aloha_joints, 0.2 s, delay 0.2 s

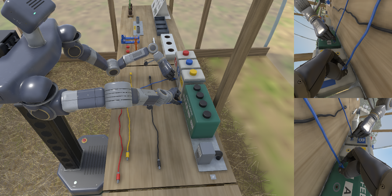R joints 6 101 -140 65 49 5 17, 674 24 56, 70 -1 -72, 0 100 -1, 3, tips 15 34 124, 16 59 125, 7 45 63, -10 43 56, -22 42 51. L joints 26 47 -18 62 59 -77 -113, 672 238 57, 68 0 -73, 0 100 0, 3, tips 15 -34 124, 16 -60 125, 6 -45 63, -10 -43 56, -22 -41 51. Torso joints 559. Base. Camera 448 -692 845, 4 69 -72, 100 -5 0
[0.461, 0.823, -0.312, 1.090, 1.022, -1.335, -1.979, 0.03, 0.015, -0.034, 0.124, 0.016, -0.060, 0.125, 0.006, -0.045, 0.063, -0.010, -0.043, 0.056, -0.022, -0.041, 0.051, 0.105, 1.770, -2.436, 1.128, 0.852, 0.092, 0.293, 0.03, 0.015, 0.034, 0.124, 0.016, 0.059, 0.125, 0.007, 0.045, 0.063, -0.010, 0.043, 0.056, -0.022, 0.042, 0.051, 0.559, 0.000, 0.000, 0.000]

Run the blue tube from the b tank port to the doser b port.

[0.455, 0.839, -0.310, 1.060, 1.025, -1.327, -1.988, 0.00, 0.016, -0.049, 0.119, 0.017, -0.045, 0.120, 0.006, -0.045, 0.062, -0.010, -0.044, 0.056, -0.021, -0.041, 0.052, 0.085, 1.776, -2.475, 1.101, 0.858, 0.124, 0.321, 0.00, 0.017, 0.052, 0.118, 0.018, 0.043, 0.119, 0.007, 0.045, 0.063, -0.011, 0.042, 0.056, -0.021, 0.041, 0.051, 0.559, 0.000, 0.000, 0.000]
